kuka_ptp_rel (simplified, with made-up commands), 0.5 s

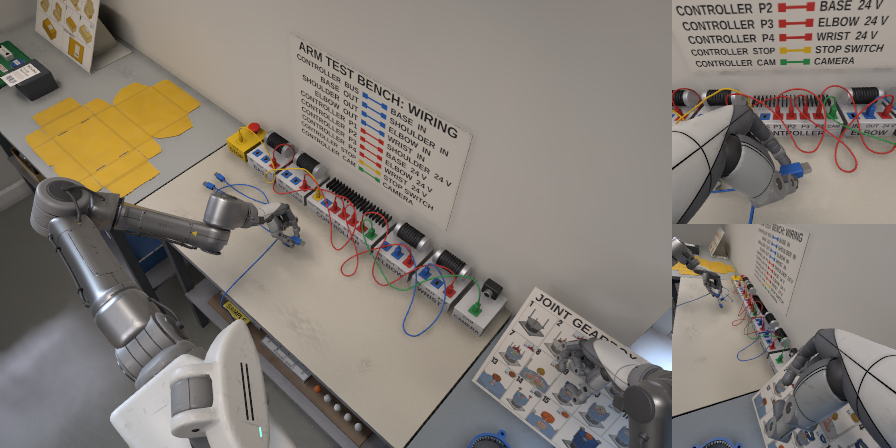R joints 45 68 -5 106 110 -93 6, 562 -330 1121, -25 23 -94, 68 74 0, 10, tips 17 32 122, 18 70 124, 6 47 80, -11 43 71. L joints 18 98 -47 130 31 -26 108, 539 377 915, 14 -51 -85, -95 -30 3, 3, tips 16 -37 134, 18 -64 134, 7 -48 68, -11 -45 61. Torso joints 675. Base. Camera 11 -274 2058, 44 42 -79, 69 -73 0

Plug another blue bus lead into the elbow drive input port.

R: PTP_REL {A1 0.07, A2 -0.05, A3 -0.07, A4 -0.09, A5 -0.04, A6 -0.03, A7 -0.02}
L: PTP_REL {A1 11.44, A2 16.77, A3 0.73, A4 7.11, A5 49.23, A6 2.19, A7 -50.71}
L: GRIP(0.0)
L: SET_thumb({thumb_x 2.2, thumb_y -12.0, thumb_z -7.2})
L: SET_index({index_x 2.5, index_y 11.9, index_z -7.2})
